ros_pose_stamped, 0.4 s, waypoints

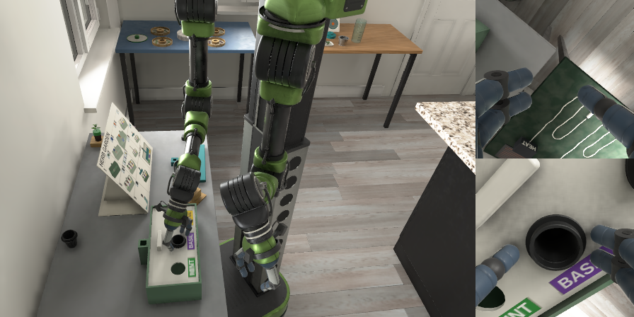R 318 86 891, -2 1 -100, -87 -50 1, 61, tips 0 -40 145, 12 38 147, -12 38 147. L 281 465 1155, -1 -1 -100, -18 98 0, 38, tips 0 29 145, 12 -27 146, -12 -27 146. Base. Camera 613 828 1916, -44 -63 -64, -85 53 6
right_pose: {position: {x: 0.3176, y: 0.0856, z: 0.8914}, orientation: {x: 0.866, y: -0.500, z: -0.011, w: 0.002}}
right_gripper: {position: 0.0607}
right_thumb: {thumb_x: 0.0000, thumb_y: -0.0395, thumb_z: 0.1453}
right_index: {index_x: 0.0115, index_y: 0.0383, index_z: 0.1468}
right_middle: {middle_x: -0.0115, middle_y: 0.0383, middle_z: 0.1471}
left_pose: {position: {x: 0.2815, y: 0.4655, z: 1.1546}, orientation: {x: 0.088, y: -0.996, z: 0.003, w: 0.003}}
left_gripper: {position: 0.0385}
left_thumb: {thumb_x: 0.0000, thumb_y: 0.0286, thumb_z: 0.1449}
left_index: {index_x: 0.0115, index_y: -0.0268, index_z: 0.1461}
left_middle: {middle_x: -0.0115, middle_y: -0.0270, middle_z: 0.1462}
base: {forward: 0.0000, left: 0.0000, turn_left: 0.000}

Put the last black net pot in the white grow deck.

right_pose: {position: {x: 0.3242, y: 0.0803, z: 0.9246}, orientation: {x: 0.861, y: -0.509, z: -0.011, w: 0.003}}
right_gripper: {position: 0.0610}
right_thumb: {thumb_x: 0.0000, thumb_y: -0.0395, thumb_z: 0.1451}
right_index: {index_x: 0.0115, index_y: 0.0388, index_z: 0.1468}
right_middle: {middle_x: -0.0115, middle_y: 0.0388, middle_z: 0.1471}
left_pose: {position: {x: 0.2814, y: 0.4655, z: 1.1546}, orientation: {x: 0.088, y: -0.996, z: 0.003, w: 0.003}}
left_gripper: {position: 0.0384}
left_thumb: {thumb_x: 0.0000, thumb_y: 0.0288, thumb_z: 0.1449}
left_index: {index_x: 0.0115, index_y: -0.0265, index_z: 0.1460}
left_middle: {middle_x: -0.0115, middle_y: -0.0271, middle_z: 0.1462}
base: {forward: -0.0001, left: 0.0000, turn_left: 0.000}
